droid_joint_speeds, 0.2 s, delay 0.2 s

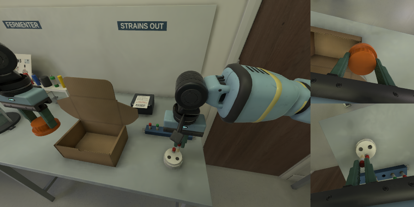R joints 129 27 -92 108 97 -90 91, 463 -81 931, 1 0 -100, 18 98 0, 12. L joints 147 62 -104 102 103 -97 28, 493 367 997, 0 0 -100, 18 98 1, 57. Torso joints 358. Base. Head 0 36. Camera 218 0 1274, 81 0 -59, 0 -100 0

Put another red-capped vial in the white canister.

[0.00, 0.00, 0.01, -0.01, 0.01, 0.00, 0.00, 0.91, 0.00, 0.00, 0.00, 0.00, 0.00, 0.00, 0.00, 0.60, 0.001, 0.000, 0.000, 0.00, 0.00, 0.00]
